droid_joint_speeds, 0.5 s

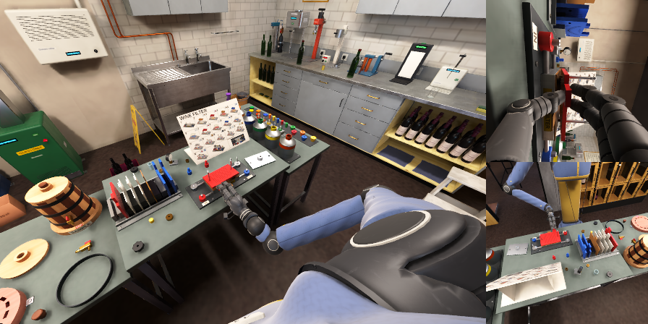R joints 23 55 -84 118 65 -20 32, 686 -239 69, 99 15 -1, 1 0 100, 4, tips 0 -12 175, 15 14 178, -15 14 178. Torso joints 795. Base. Camera 126 -49 778, 65 -36 -67, -49 -87 0

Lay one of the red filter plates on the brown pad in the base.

[0.01, 0.01, 0.00, 0.00, -0.02, 0.00, 0.01, 0.93, 0.000, -0.031, 0.012, 0.000, 0.034, 0.013, 0.000, 0.032, 0.011, 0.000, 0.000, 0.000, 0.000]
